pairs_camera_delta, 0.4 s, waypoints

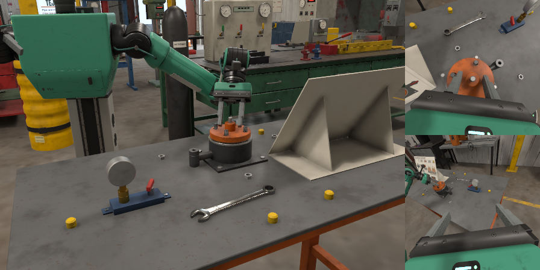R -540 -215 882, 76 62 -20, -50 35 -79, 110. L 82 -37 1000, -11 96 -25, -97 -6 23, 48. Base. Camera 426, -2 -94 -35

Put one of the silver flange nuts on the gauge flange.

R: position x=+0 y=-1 z=+0 | L: position x=+3 y=-39 z=+4 rotation rx=+0.0 ry=+0.0 rz=+0.0 | base forward=+0 left=+0 turn_left=+0.0
